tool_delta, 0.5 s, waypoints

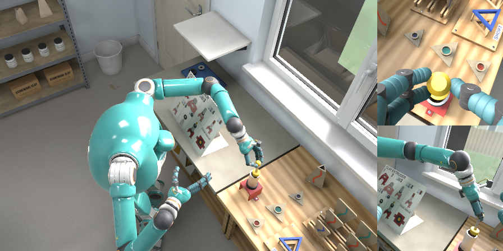R 25 1220 737, 46 7 89, 86 -29 -42, 126, tips 0 -75 146, 12 74 147, -12 74 147. L 336 1381 896, 53 78 -33, -54 1 -84, 17, tips 0 18 144, 12 -17 145, -12 -17 146. Base. Camera 1665, 1 78 63, 100 -1 0

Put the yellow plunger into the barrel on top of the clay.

R501499500500500500500 L487499501500510500486t500486495i500512495m500509496 B500500500
